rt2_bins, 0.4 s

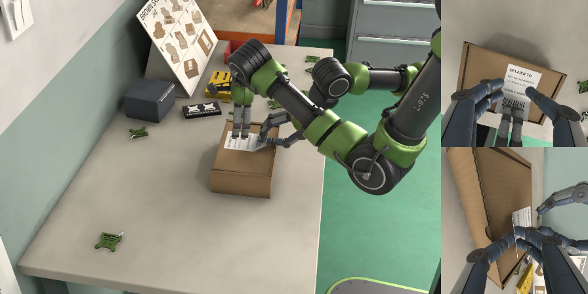R 445 -48 85, 81 9 -57, 57 6 82, 0, tips 0 -5 145, 12 7 147, -12 8 146. L 511 -26 120, 7 2 -100, 32 -95 1, 35, tips 0 27 146, 12 -25 147, -12 -25 147. Base. Camera 237 1024 868, 24 -77 -60, -96 -29 -1

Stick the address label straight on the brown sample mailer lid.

0 128 128 128 128 128 128 255 128 128 128 128 128 128 128 128 128 128 122 104 129 128 128 184 128 128 128 128 128 128 128 128 128 128 128 128
